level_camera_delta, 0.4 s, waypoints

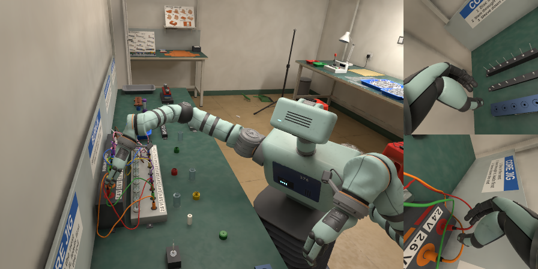R -280 562 759, -50 86 -1, 1 0 -100, 27, tips 12 20 104, 20 59 105, 5 60 105. L 262 471 398, 0 100 0, 79 0 62, 22, tips 12 -22 105, 20 -56 106, 6 -56 105. Base. Camera 747, 2 45 89, 100 -5 0

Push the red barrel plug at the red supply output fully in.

R548416506500500500499t500500500i500500500m500498501 L500501500500500500501t500500500 B500500500
